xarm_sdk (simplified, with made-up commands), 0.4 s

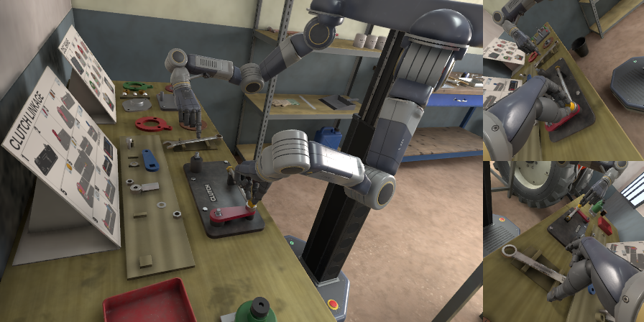R 497 -224 65, -3 6 -100, -15 99 7, 71, tips 16 -12 123, 15 106 124, 6 43 74, -10 40 66, -22 39 60. L 437 183 75, 0 -4 -100, 1 100 -4, 3, tips 15 -38 125, 24 -56 126, 6 -56 125, -10 -40 66, -22 -40 59. Base. Camera 743 694 527, -38 -77 -51, -92 36 15
right.set_servo_cartesian([497.3, -224.4, 64.6, 176.1, -1.1, -171.0])
right.set_gripper_position(629)
right.move_thumb(15.6, -11.7, 122.9)
right.move_index(15.1, 105.7, 123.5)
right.move_middle(6.0, 43.1, 74.0)
right.move_ring(-9.8, 40.3, 65.7)
right.move_little(-21.6, 38.8, 59.6)
left.set_servo_cartesian([436.5, 183.4, 74.7, -177.7, 0.2, 179.2])
left.set_gripper_position(25)
left.move_thumb(15.3, -38.0, 124.7)
left.move_index(23.9, -55.9, 125.5)
left.move_middle(6.4, -55.8, 125.3)
left.move_ring(-9.7, -39.9, 65.8)
left.move_little(-21.6, -39.6, 59.0)
base.move(0.0, 0.0, 0.0)

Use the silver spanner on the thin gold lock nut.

right.set_servo_cartesian([504.9, -203.4, 87.0, 175.7, -0.9, -171.5])
right.set_gripper_position(370)
right.move_thumb(14.7, 8.0, 117.4)
right.move_index(15.1, 82.2, 113.1)
right.move_middle(5.9, 43.1, 73.8)
right.move_ring(-9.9, 40.5, 65.2)
right.move_little(-21.4, 38.8, 59.7)
left.set_servo_cartesian([436.8, 185.3, 76.2, -178.7, -0.4, 179.3])
left.set_gripper_position(75)
left.move_thumb(15.5, -38.5, 124.7)
left.move_index(26.2, -65.8, 128.1)
left.move_middle(6.7, -57.5, 126.2)
left.move_ring(-9.7, -39.8, 65.8)
left.move_little(-21.0, -39.7, 58.6)
base.move(-0.1, 0.1, 0.0)
